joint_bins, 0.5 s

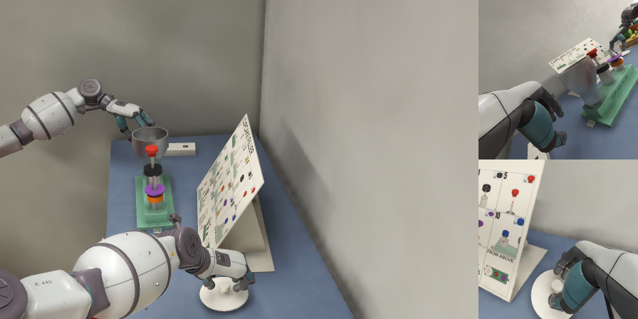R joints 74 58 -83 99 43 -37 77, 744 -248 50, 7 40 -92, 99 -17 0, 42, tips 22 27 153, 34 90 154, 9 90 155. L joints 21 34 23 90 81 -71 -55, 659 518 107, 37 -26 -89, -73 51 -46, 29, tips 22 -33 153, 34 -83 154, 9 -83 154. Torso joints 540. Base. Camera 442 -1226 914, 29 84 -45, 95 -31 3

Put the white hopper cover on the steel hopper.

126 127 128 126 126 129 129 91 128 128 128 128 128 128 128 128 128 128 128 128 128 128 128 128 62 128 128 128 128 128 128 128 128 128 128 128 128 128
